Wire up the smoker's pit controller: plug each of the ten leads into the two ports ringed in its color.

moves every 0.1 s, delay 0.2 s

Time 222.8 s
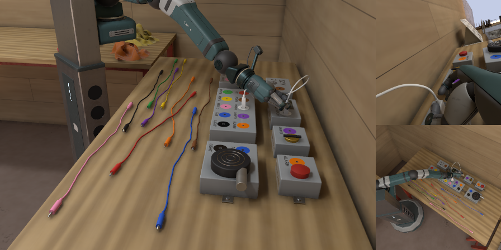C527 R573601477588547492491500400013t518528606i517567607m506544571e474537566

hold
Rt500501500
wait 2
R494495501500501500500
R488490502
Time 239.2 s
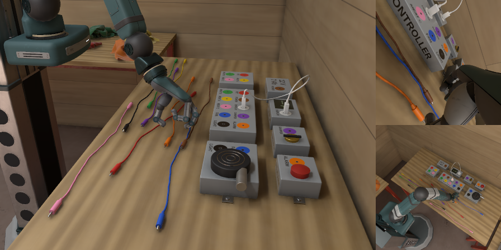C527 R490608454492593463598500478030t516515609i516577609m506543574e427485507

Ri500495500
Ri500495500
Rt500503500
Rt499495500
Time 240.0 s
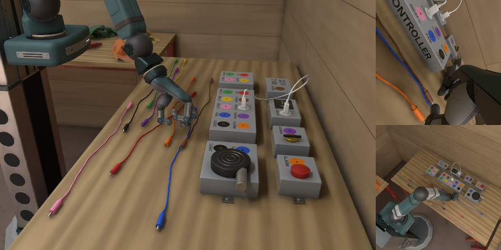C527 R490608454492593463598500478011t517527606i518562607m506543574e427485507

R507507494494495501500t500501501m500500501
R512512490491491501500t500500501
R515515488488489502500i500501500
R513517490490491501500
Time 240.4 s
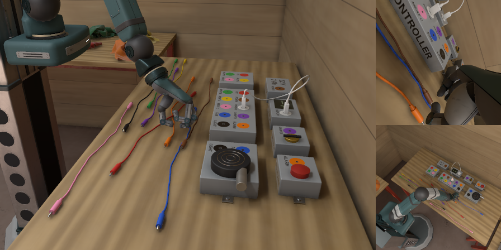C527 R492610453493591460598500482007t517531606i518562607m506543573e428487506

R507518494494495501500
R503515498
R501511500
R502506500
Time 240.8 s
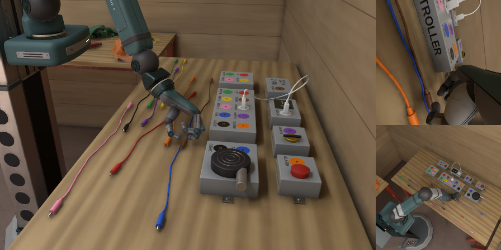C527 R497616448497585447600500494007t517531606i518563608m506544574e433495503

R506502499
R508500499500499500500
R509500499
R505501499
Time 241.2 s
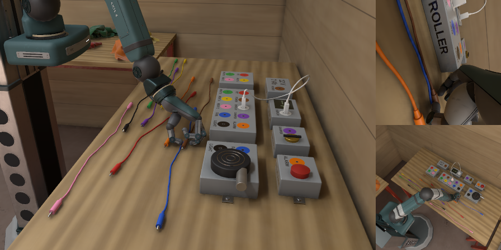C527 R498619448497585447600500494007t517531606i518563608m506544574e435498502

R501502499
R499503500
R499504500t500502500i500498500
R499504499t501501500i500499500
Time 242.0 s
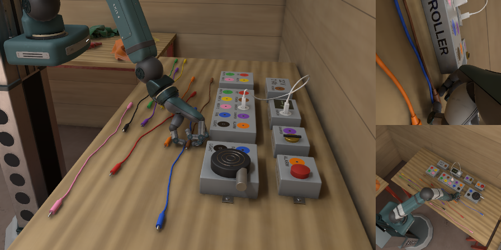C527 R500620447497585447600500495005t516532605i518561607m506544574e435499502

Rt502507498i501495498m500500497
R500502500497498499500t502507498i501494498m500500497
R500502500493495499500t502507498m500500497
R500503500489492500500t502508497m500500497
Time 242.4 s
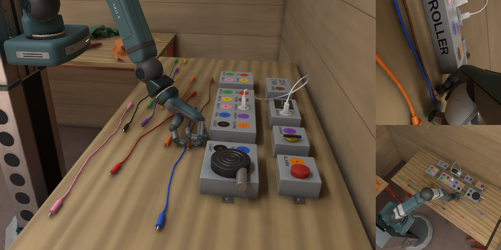C527 R500620447497585447600500495001t516535605i519558606m506544570e435499502

R500503500485490500500i501493497m500500497
R500503499485491499500
R500503499487493499500t502507498m500500497
R500502499491495500500m500501498
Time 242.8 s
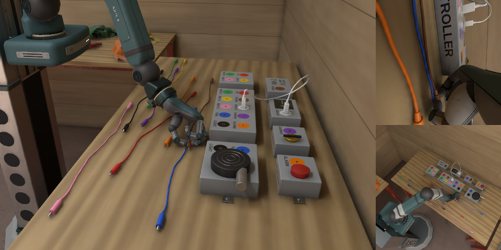C527 R500620447504576435600499505001t516536605i518558607m506544566e436500502

R499500500t502508497
R499496499m500501499
R500492499t502508497
R500485500t501506498i501494497
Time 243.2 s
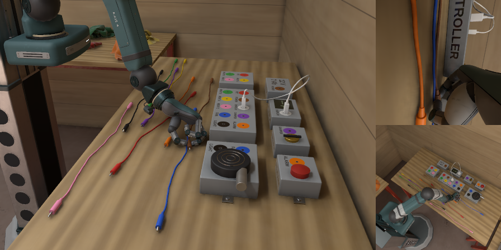C527 R500619447510567426599500513001t517536605i518559607m506544563e437501502

R500481501t501502499i501497498
R500484501t500500501i500500501
Rt499496503i499502503m500499503
Rt500501502i500498502m500499512
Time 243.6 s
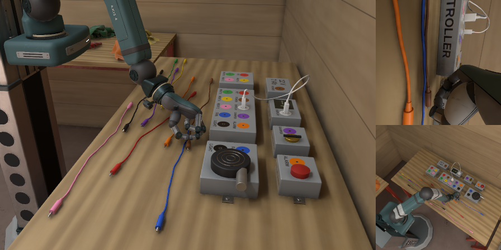C527 R500614447510567426599500513000t518541604i519554605m506545563e435497503

Rt499503501i500496501m500499511
Rt500504500
Rt500501499i500499499
Rt500499499i500501499
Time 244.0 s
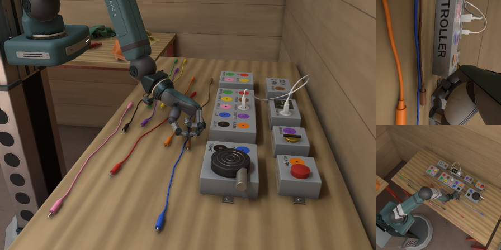C527 R500612447510567426599500513000t518540606i519553608m506543572e434496504

Rt500493500i499507499
Rt500488502i499512500
Rt500488501i499512500
Ri499508500
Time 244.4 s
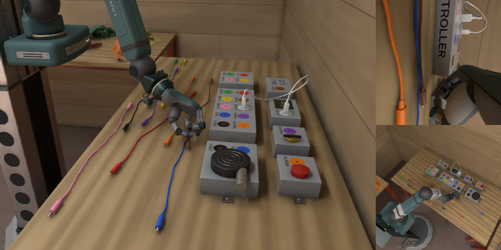C527 R500612447510567426599500513000t517539606i519555607m506544574e434496504

hold
hold
hold
hold
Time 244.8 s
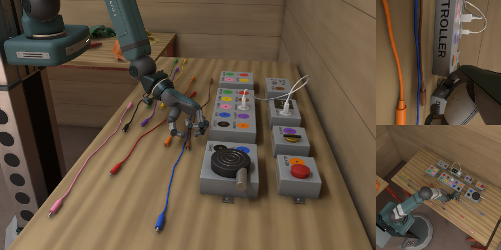C527 R500612447510567426599500513013t517527607i517567607m506544574e434496504

R500497505501500499500
R499495513503500498500
R497495523505501497500
R495497533507501496500t500504499i500496500
R494498544510501495500t500503499i500498500
R493498553512501494500t500503500i500497500
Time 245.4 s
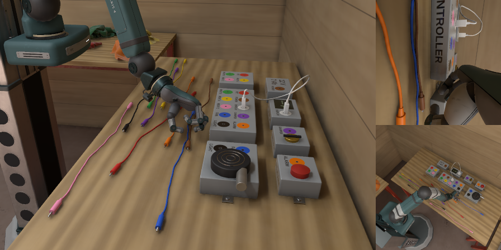C527 R500611452511569429599497512013t517527607i517567607m506544574e434493506

R492498561514501494500t500502499i500498499
R491499566515501494500t500501500i500498500
R491499569516501494500t500501499i500497499m500500499
R492498569517501494500t500499501i500500501m499500500
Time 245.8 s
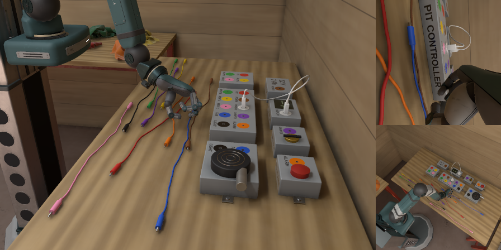C527 R497610474516579441599487509008t517531606i518564607m506544574e434487514

R493499569519501495500
R494500569521502495500m500500501
R495500570523503496500
R495501570523503497500
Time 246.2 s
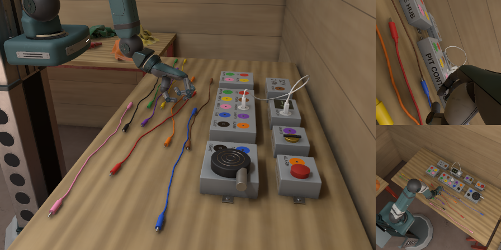C527 R493610503522590462597477503008t517531606i518563608m506544574e434482526

R496501570523502498500
R497501570522501499500
R498501571522500501500
R498501571521500502500
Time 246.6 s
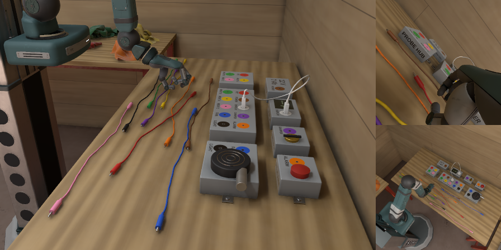C527 R490610532525596491596474491008t517530607i518564608m506544574e435480538

R496501571521500503500
R492501571520500504500
R488501568519500505500
R485501563517500506500
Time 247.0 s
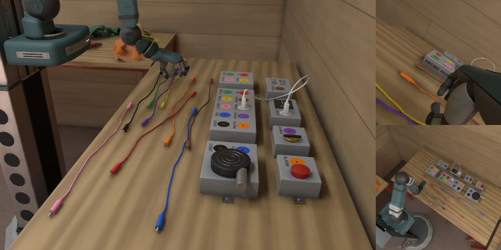C527 R488611562523595520597480483008t517530607i518564608m506544574e436480552

R485501555515500506500
R486501547513500505500
R489501536509500504500
R492501527507500503500
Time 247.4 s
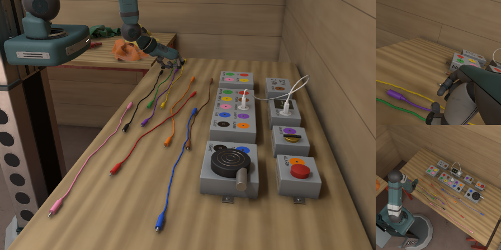C527 R482611588516589543598493479008t517530607i518564608m506544574e434480565

R496500515504500502500
R498500506
hold
hold
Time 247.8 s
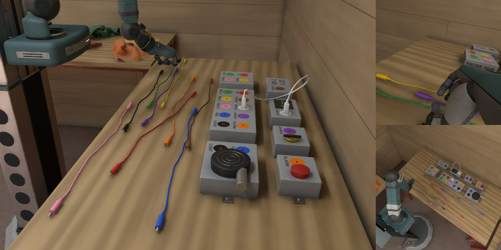C527 R479611599512585552598500479008t517530607i518564608m506544574e432481571

R504502504t500501500i500499500
R508505508500499500500
R512507511
R515508513500498500500
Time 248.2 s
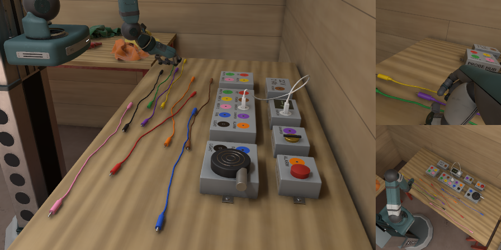C527 R480611601511585552598500479008t517531607i518563608m506544574e433481571

R514511513
R512514510500499500500
R508515506
R503514502
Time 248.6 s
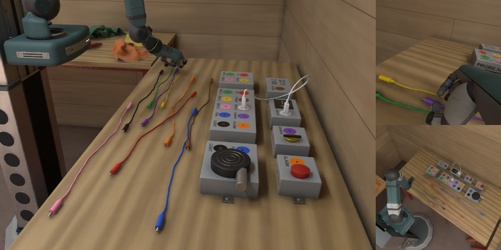C527 R485616606510585552598500481007t518531607i518563608m506544574e436486574

R501510500
R500507500t500504500i500496500
R500504500t500502499i500497499m500500499
Rt500505498i501495498m500500497
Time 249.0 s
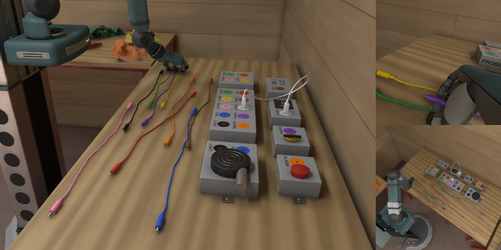C527 R487621607510585552598500482007t518531607i518563608m506544574e439491576

Rt500508496i501492496
Ri501493497m500500497
R499502500503502499500t500506498i501494498m500500497
R499502499507505498500t500506498m500500497
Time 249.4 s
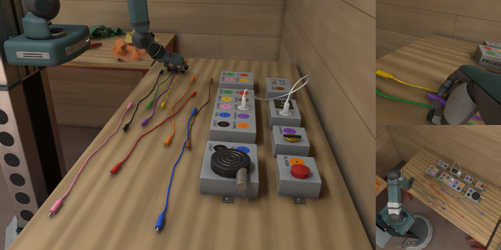C527 R487621607510585552598500482000t518535605i519558606m506543571e440491576

R499502499511507497500i501494498m500500497
R499503500513508497500t500506497i501493497m500500497
R499503500513508497500t500506498m500500497
R499502499510506498500i501493497m500500497
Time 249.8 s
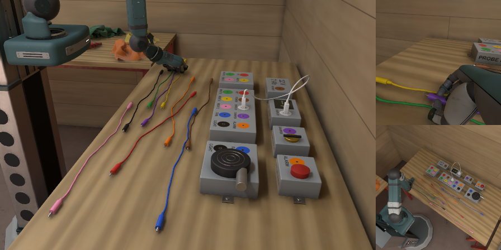C527 R487621607517578560597499474000t518536605i519558607m506544568e441494577

R499502499506503499500t501507498m500500497
R500500500t501507497i501492497m500501498
R500495500m500501498
R500490500
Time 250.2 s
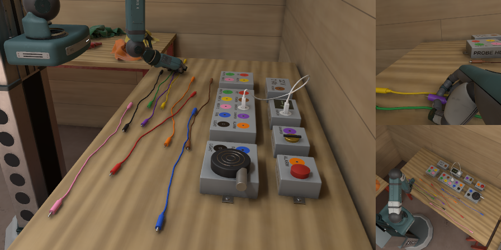C527 R487620608523570568595500467000t518536605i518558607m506544564e444498578

R500484500
R500481499t501504499i501496498
R500487499t501503499
R500495500
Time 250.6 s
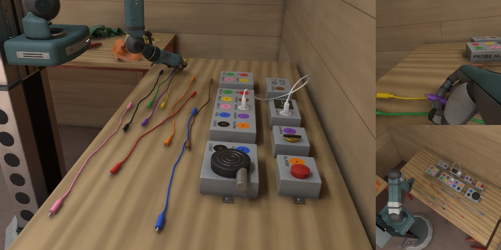C527 R487616608523570568594500467000t518536606i518558608m506545563e442494577

Rm500500501
hold
hold
R500502500495497501500
R501503500490494502500
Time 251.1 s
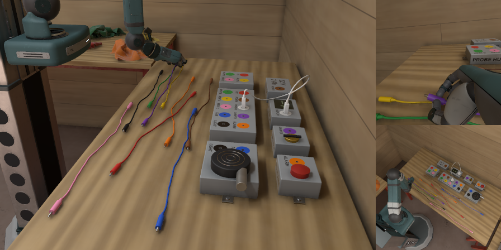C527 R487613608523570568594500467000t518536606i519558608m506545563e440491576

R501504499487492503500
R501504499487492503500
R501504499487491503500
R501505500488491503500
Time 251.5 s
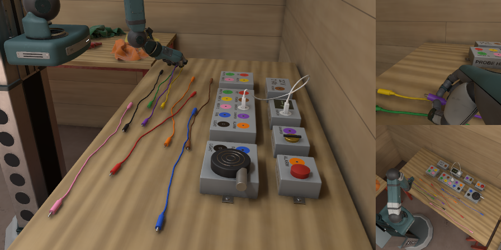C527 R487615607517578560597499474000t518536606i519558608m506545564e438489575

R501507500490492503500
R501510500492493502500
R501509500495496501500
R500507500t500503499i500497499
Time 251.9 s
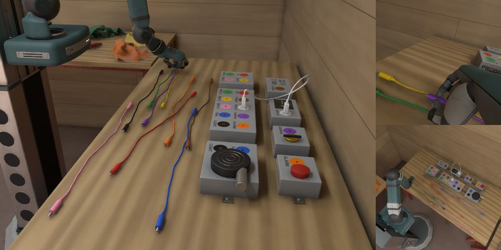C527 R487618607507588548599499486000t518536606i519558608m506545564e437487575

Rt500501500i500499500
R499502499t500499500i500501500
Rt500497500i500503500
hold
